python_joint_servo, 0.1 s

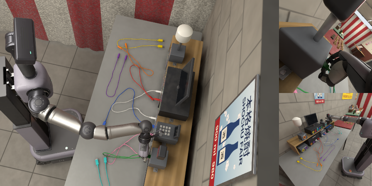R joints 83 42 108 41 34 101 -73, 576 -487 221, 10 -13 -99, -40 -91 8, 3, tips 14 28 90, 15 50 92, 5 38 52, -9 37 47. Torso joints 792. Base. Camera 357 -803 1816, 15 40 -91, 98 -21 7
arm.servo_j([1.449, 0.739, 1.891, 0.720, 0.587, 1.765, -1.270])
arm.gripper.move(0.003)
arm.move_thumb(0.014, 0.028, 0.090)
arm.move_index(0.015, 0.050, 0.092)
arm.move_middle(0.005, 0.038, 0.052)
arm.move_ring(-0.009, 0.037, 0.047)
torso.move(0.792)
base.move(0.000, 0.000, 0.000)

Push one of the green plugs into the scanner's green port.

arm.servo_j([1.450, 0.742, 1.892, 0.725, 0.590, 1.769, -1.273])
arm.gripper.move(0.000)
arm.move_thumb(0.018, 0.051, 0.075)
arm.move_index(0.021, 0.027, 0.074)
